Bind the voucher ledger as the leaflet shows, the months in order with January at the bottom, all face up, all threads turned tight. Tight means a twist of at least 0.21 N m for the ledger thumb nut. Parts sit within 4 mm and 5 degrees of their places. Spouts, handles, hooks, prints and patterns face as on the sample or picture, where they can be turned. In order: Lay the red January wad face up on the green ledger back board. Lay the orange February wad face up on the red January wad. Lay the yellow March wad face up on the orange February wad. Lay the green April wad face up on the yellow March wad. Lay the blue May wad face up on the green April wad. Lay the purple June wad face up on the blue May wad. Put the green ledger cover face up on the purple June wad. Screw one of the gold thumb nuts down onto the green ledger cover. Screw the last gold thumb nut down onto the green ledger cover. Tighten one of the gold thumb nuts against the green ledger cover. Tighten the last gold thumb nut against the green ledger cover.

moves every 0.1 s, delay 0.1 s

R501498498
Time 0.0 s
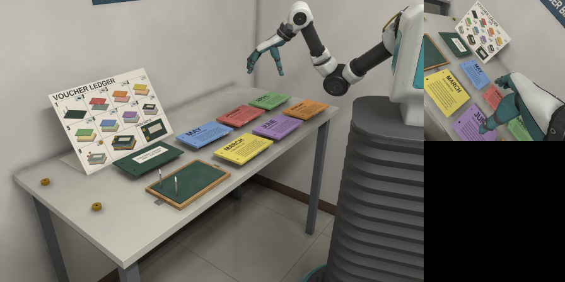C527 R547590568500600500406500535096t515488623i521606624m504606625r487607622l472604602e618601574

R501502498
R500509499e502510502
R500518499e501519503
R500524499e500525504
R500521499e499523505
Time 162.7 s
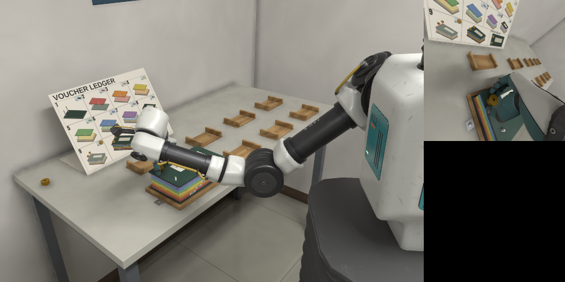C527 R456639482500600500481500598030t515524624i524570625m506569625r490541560l479540555e533618436

R502498499500446500500r500500504l500500503
R501497499500445501500m500501500r500500502l500500502
R501498498500445501500r500500502l500500502
R501498499500444500500
R501498499500445500500r500500502
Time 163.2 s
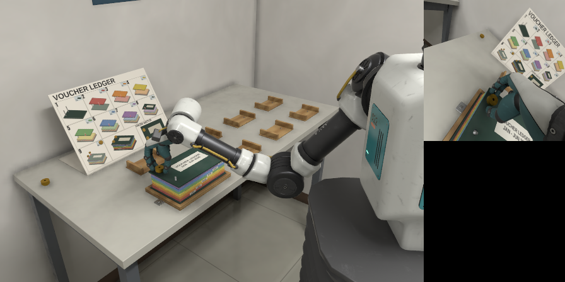C527 R457639482500600501408500538031t515524624i524570625m506570625r490541565l478539559e548625452

R501498499500445500500r500499501
R501498499500445500500
R501497500499445500500
R501497500499446499500
R501497500499447500500
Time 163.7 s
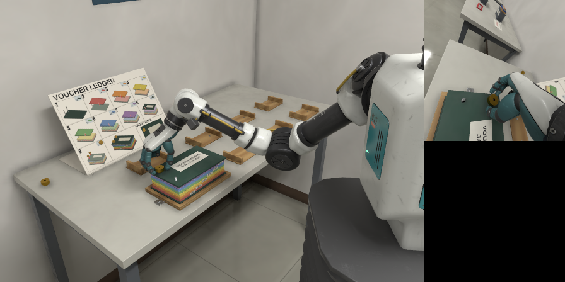C527 R457639482500600501417501445031t515524624i524570625m506570625r490540566l478539559e546614469

R500497499499450500500
R501497499500457500500
R501497498500465500500
R502498499500471500500
R501498499500473500500
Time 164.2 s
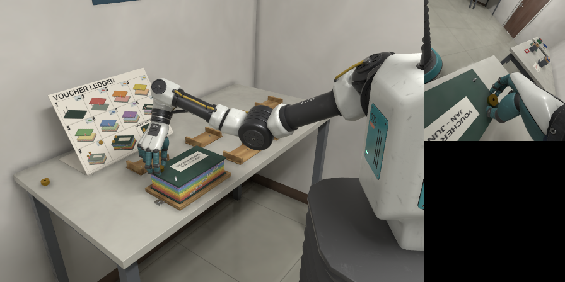C527 R457639482499600500475500403031t515524624i524570625m506570625r490540566l478539559e527596467

R502497499501479500500
R502497498501488500500
R502498499501496500500
hold
R502498499500500500500
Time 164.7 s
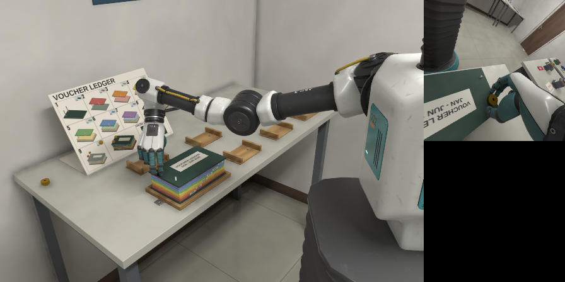C527 R457639483500600500495500400031t515524624i524570625m506570625r490540566l478539559e520587464

hold
hold
R502498498t500505500i500495500m500496500
R502498497500501500500
R502498497500502500500t500505500i500494500m500496500
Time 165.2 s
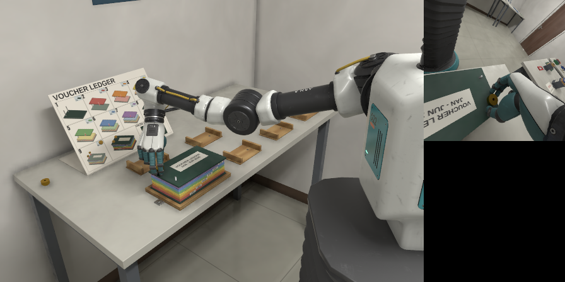C527 R457639482500600500495500400025t515527624i524566626m506567625r490540566l478539559e521587464

R502499498500505500500t500499500i500494500m500495500
R502499499500514500500i500499500
R502499499500523500500t501504499i499498499m500500499
R503499499500528500500t501511498i499496499m500499499r500500499l501500499
R502499499500532500500t502517496i499493498m500495498r500500497l501500497
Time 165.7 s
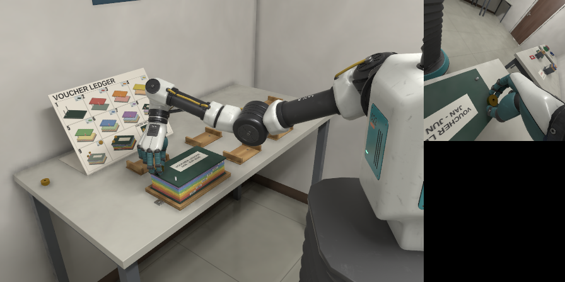C527 R457639482500600500466500406023t514527624i524564626m506565625r490540566l479539559e530600468

R501498499500540501500t503518496i499492498m500493498
R501498498500548501500i498491497m499492497r500500497
R501498498500552500500r500500497l500500498
R501499499499554500500t503516495l500500498
R500499499500555501500r500500497l500501498
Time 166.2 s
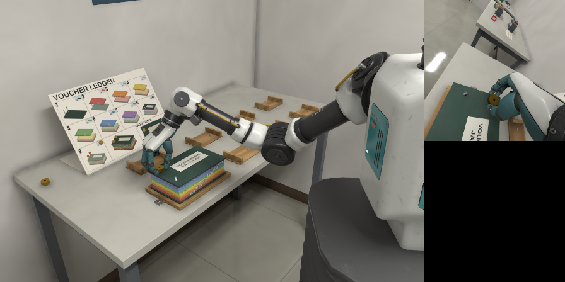C527 R457639482500600500407500462020t514529625i524564626m506565625r490540561l479540555e549617468

R500498499500556501500
R500498499500556500500r500501497l500501498
R500498499500555500500
R501498499500554500500
R501498499500555499500r500501498l500501498
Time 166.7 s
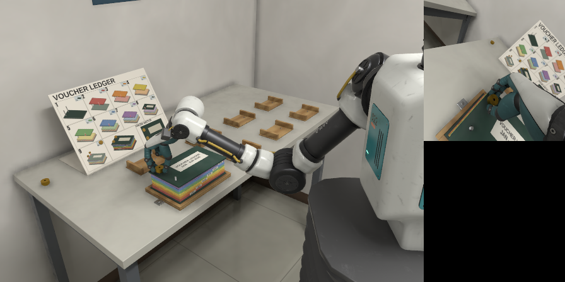C527 R457639482499600499418499557020t515529624i524564626m505565625r490541558l478541553e546625447

R501498499500555499500
R501498499501555499500
R501498500501555499500t501515495i499490497r499502499
R501498500500555499500
R501498500500554500500
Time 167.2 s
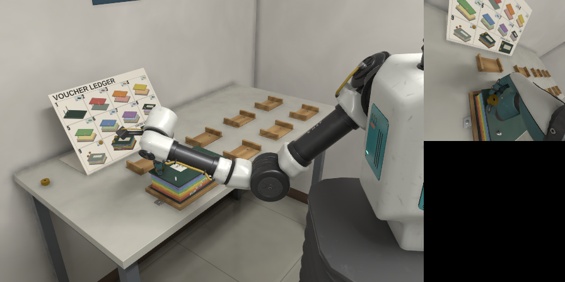C527 R456639482500600500502500600020t515529624i525564625m505564625r490543556l478542551e530615435

R501498499500552500500
R502498499500545500500
R502498499500538500500
R502498499500534500500
R502498499500523500500
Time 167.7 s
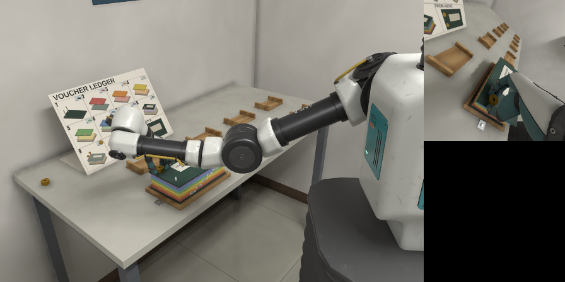C527 R456639482500600500575500567020t515528624i525563625m505564625r490543556l478542551e514594437

R502498499500510500500
hold
hold
R502497499500499500500t501515496i498492498
R502497499500496500500t500507499i499497499m500497499
R502497499500484500500t500499500i500501500m500501500
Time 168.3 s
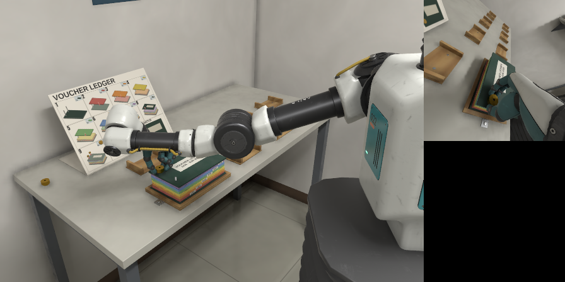C527 R456639482500600500577500564020t515528624i524563625m505564625r490543556l478542551e513590438

R502497498500472501500t500498500i500503500m500503500
R502497498500465501500t500497500i500504500m500504500
R501498498500458500500
R500499499501450500500i500503500r500499501l500499501
R501499499501446500500r500499502l500500503
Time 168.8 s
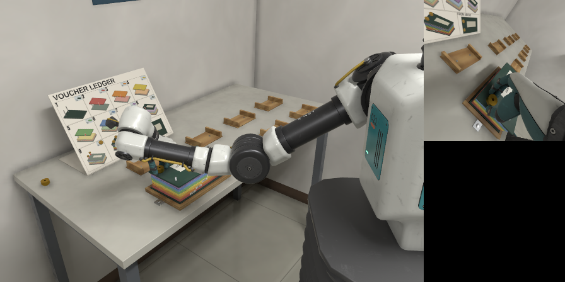C527 R456639482499600499519501598028t515525624i524568625m505568625r490543556l478542551e526612435

R502498499501445500500m501501500r500498506l501498505
R501498499501445500500i499501500r500499504l500499503
R501498499501445500500l501498505
R501498499500445500500r500498503
R501498499500445500500r500498503l501499503
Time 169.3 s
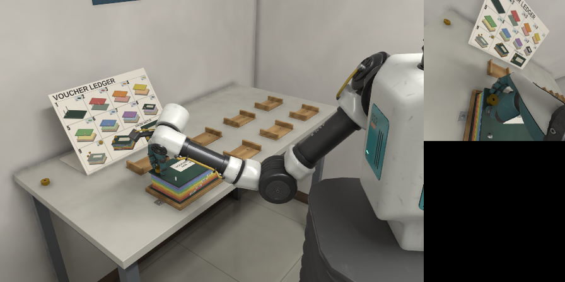C527 R457639482500600500436500577030t515524624i524570625m506569625r490541561l478539557e544625443

R501498499500445500500r500499503
R501497499500445500500l500500501
R501498499499445500500r500501502
R501498499499445500500
R501498499499445500500
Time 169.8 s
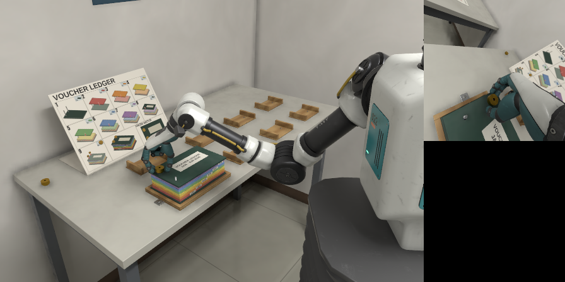C527 R457639482500600501401500488030t515524624i524570625m506569625r490540565l478539559e550619465

R501497500499446500500
R501497500499448500500
R500497500499450500500
R501497499500457500500
R501497498500465500500
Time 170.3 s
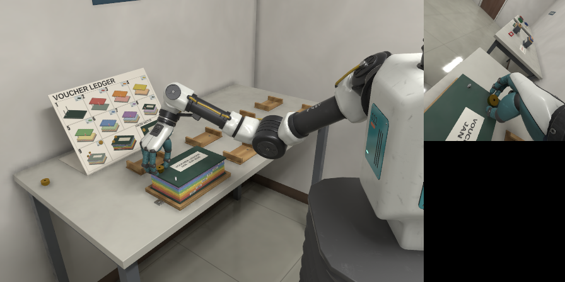C527 R457639482499600500450500413030t515524624i524570625m506569625r490540565l478539559e534603469

R502498499501471500500
R501497499501473500500
R502497499500480500500
R502497498500490500500
hold
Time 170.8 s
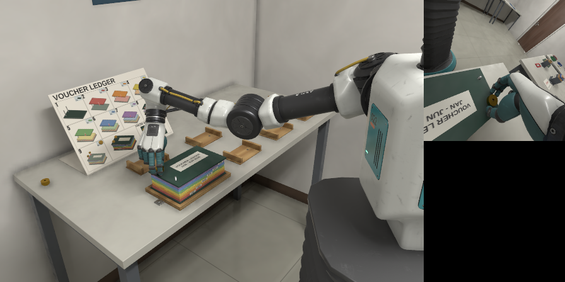C527 R457639482499600500494500400030t515524624i524570625m506569625r490540565l478539559e521588465

hold
Rt500503500i500497500m500498500
Rt500505500i500495500m500496500
R502499498500502500500t500505500i500495500
R502499499500505500500t500505500i500495500m500496501
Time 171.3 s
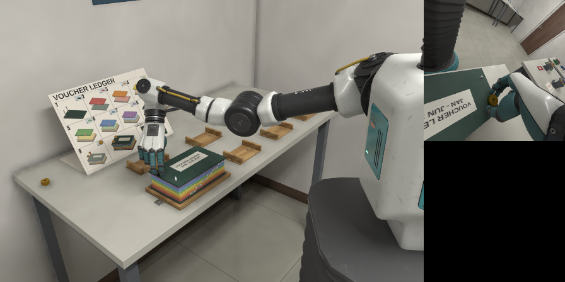C527 R457639482499600500494500400024t515527625i524566626m506567625r490540565l478539559e521588465

R502499499500513500500t500500499i500495500m500496501
R502499499500522500500t501506498i500497499m500498499
R502499499500527500500t502512497i499495498m500496497r500501498l501501498
R502499500500531500500t503518495i499494497m499494496r500500497
R501498499500539500500t503516496r500500497l501501497
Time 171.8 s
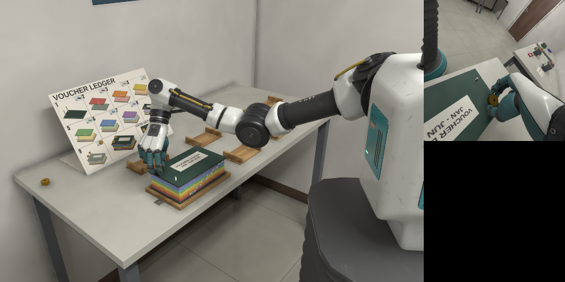C527 R457639482500600500462500407021t514529624i524564625m506565625r490540564l479539558e533603469

R501498498500547501500i499492498m500493497r500500497
R501498498500552501500r500500497l500500498
R501498498499554501500i498492498r500500497l500500498
R501498498499555500500
R500498499500555500500m499492497r500501497l500501498
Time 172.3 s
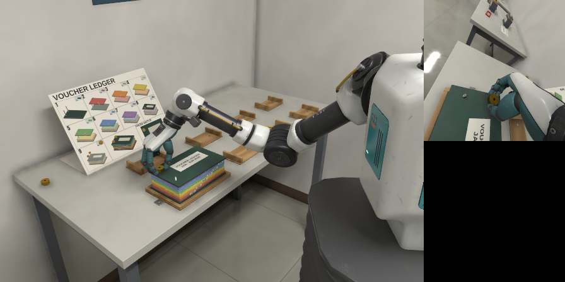C527 R457639482500600500402500479020t514530624i524564625m507566625r490540560l479540555e551619466

R500498499500555500500
R500498499501556500500
R501498499501556500500r500501498l500501498
R501498500500555499500
R501498500500555499500
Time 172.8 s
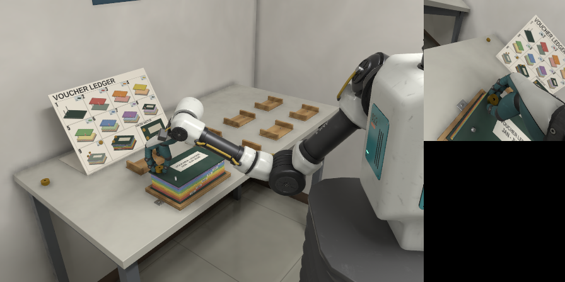C527 R457639482499600500423499563020t515530624i524564625m506565625r490541557l478542552e544625444

R501498500501555499500m500493498r499501499l500500499
R501498499501555499500
R501498499500554500500
R501498500500554500500
R501498500500552500500
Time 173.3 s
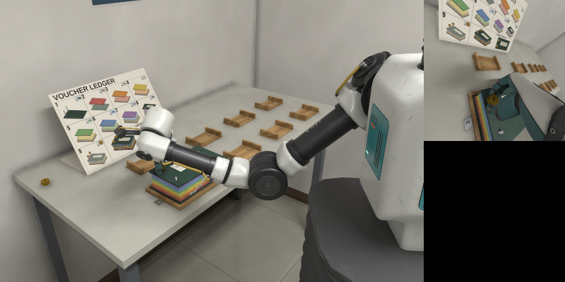C527 R457639482499600499510501600020t516530624i524564625m506565625r489542556l478542551e527612435

R502498499501546500500
R502498499500538500500
R501498500500534500500
R502498499500525500500
R502498499500512500500
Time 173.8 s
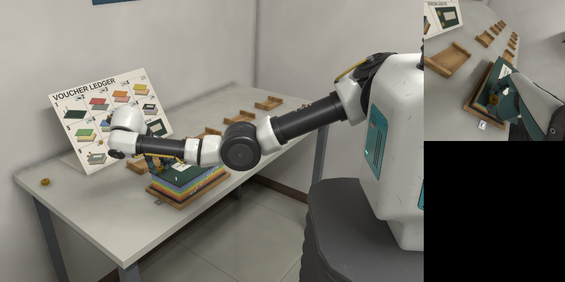C527 R456639482500600501574500567020t515529624i524564625m506565625r489542556l478542551e513591438

R502498499
hold
hold
R502498499500499500500t501510497i499494498m500495498
R502498499500496500500t500503499i500498499m500499499
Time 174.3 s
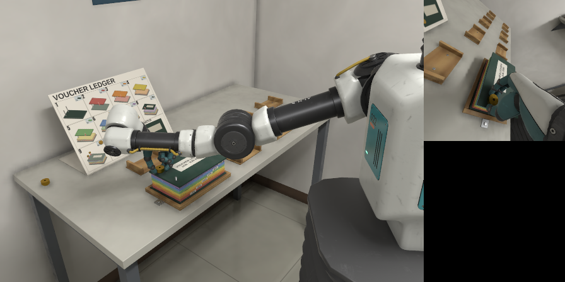C527 R457639482500600500577500563020t515529624i524564625m506565625r489542556l478542551e513590438

R501497499500484500500t500499500i500501500m500501500
R501497499500472500500t500497500i500504500m500504500
R501497499500465500500t500497500i500504500m500504500
R501498498500459500500
R501499498501453500500m500501500
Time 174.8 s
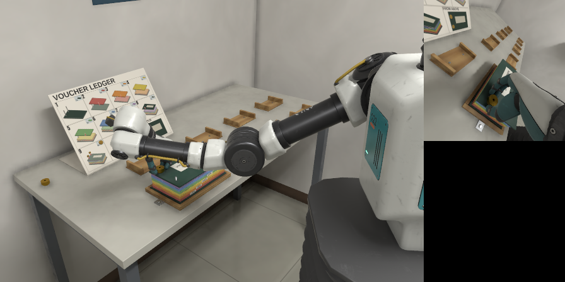C527 R457639483500600500545501589028t515525624i524568625m506568625r489542556l478542551e522607435

R502499498501450500500t500499500i500501500r500498503l500500502
R501498499501450500500r500498506l501498505
R501498499500450500500r500499505l501499503
R501498499500450500500l501498505
R501498499500450500500r500500502l501499504
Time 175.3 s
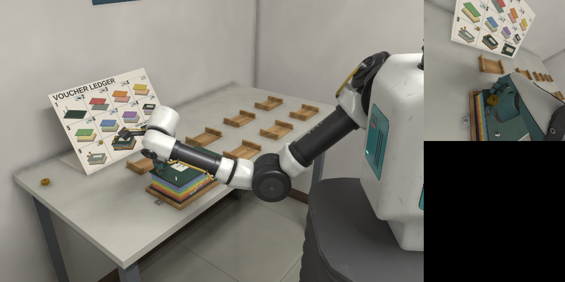C527 R457639482500600500459500591029t515524624i524569625m506569625r490541561l478540555e539623439

R501498499500450501500
R501498499500450501500r500500502
R502498499500449500500r500500502l500500501
R502498499500450500500l500500501
R501498499500449500500r500500502
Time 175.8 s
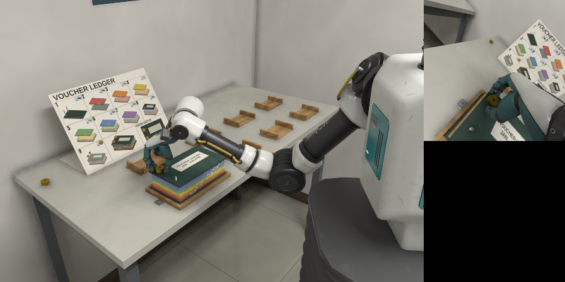C527 R457639482500600501403500524030t515524624i524569625m506569625r490540564l479539559e550623458

R501498499500449500500
R501498499499450500500
R501498500499451499500
R501497500499456500500
R501497499499472500500
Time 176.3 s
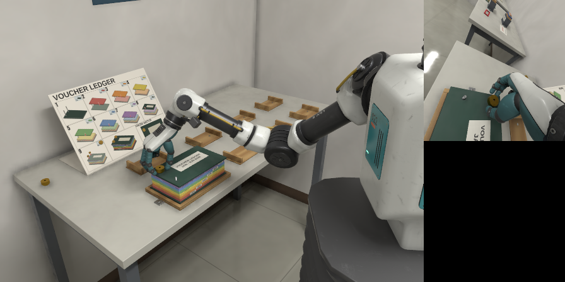C527 R457639482500600500425500434030t516524624i524569625m506569625r490540565l478539559e544611470

R502497499500488500500
R502498499
hold
hold
hold
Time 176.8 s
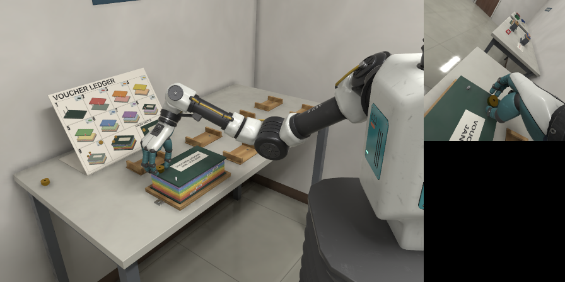C527 R457639482499600500433500426030t516524624i524569625m506569625r490540565l478539559e542609470

hold
Rt499501500
R501498499t500507500i500493500m500493500
R501498499500501500500t500506499i499498500m500498500
R501499500500502500500t500503500i500497500m500497500
R501499500500506500500t500499500i500496500m500501500
R500499499500522500500
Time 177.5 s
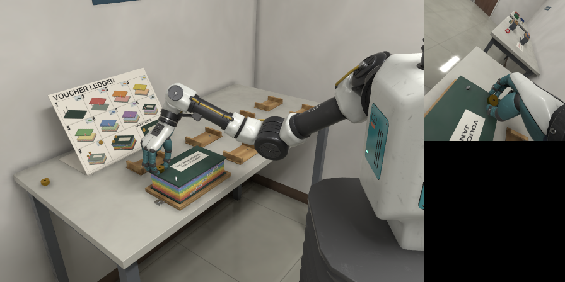C527 R457639482500600500431500428023t515528624i524566625m506566625r490540565l478539559e542610470

R501499499500539500500t500502500i499500500m500499500
R501499499500548500500t501512497i499496498m500495498r500500499l501500499
R501499499500550500500t503522494i498491497m500490497r500500497l501500497
R500499499500551501500t503525491i498487495m500488495
R499498499501551501500i498487496r500500497
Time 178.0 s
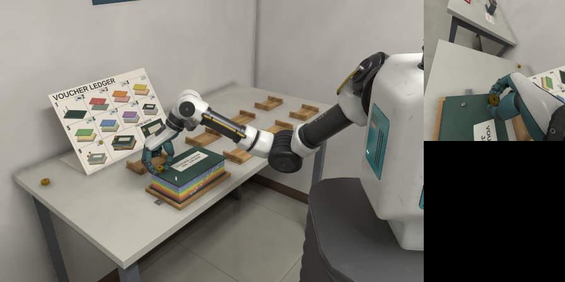C527 R457639482500600500400500492020t515530624i524564625m506565625r490540564l479539558e551622462

R499498499501550500500i498486496m500488496r500500497l501500498
R500498499500551500500i498487496l501500498
R500498499500551500500r500500497l500500498
R500499499501550500500t504524491m499488495r500501497l500500498
R500499500501550499500
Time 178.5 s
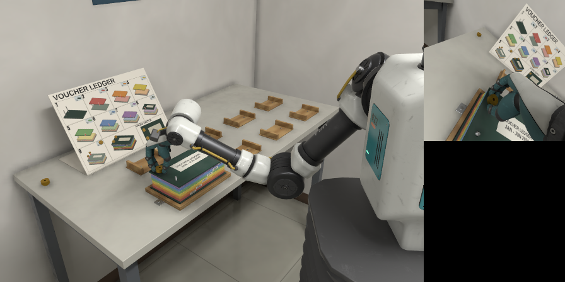C527 R457639482499600499433500574019t514529624i524563625m507564625r490540560l479539555e542624441

R500499500500550499500t504525491r500501498l500501498
R500498500500551499500
R501498500500551500500
R501498500500551500500t505525491r500501499l500501499
R501498500500549500500
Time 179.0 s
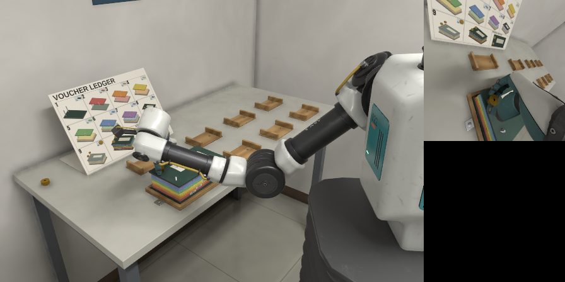C527 R456639482499600500516500599019t513529624i524562625m506564625r490541557l478540552e525610435

R502498500500543500500
R503498499500536500500t505518495i498493498m500491497r500501499l500501499
R502498499500532500500t505520494m500490496
R502498499500522500500t505523492i498492497m499489495
R503498498t506525491i498490496m499487494
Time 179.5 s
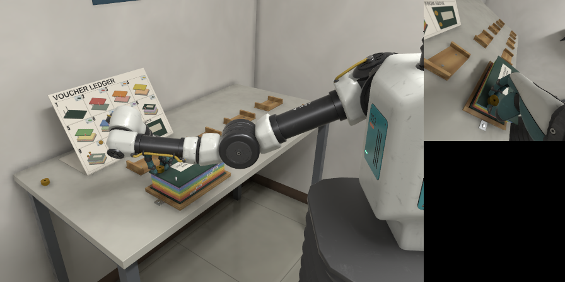C527 R456639483500600501575500566019t514529624i524562625m507565625r490543556l478542551e513590438

hold
Rm500488495
Ri498490497
Rt503516495i499494498m500493497
R502498498500499500500t500503500i500499500m499499500
R502498498500493500500t500498500i500502500m499502500
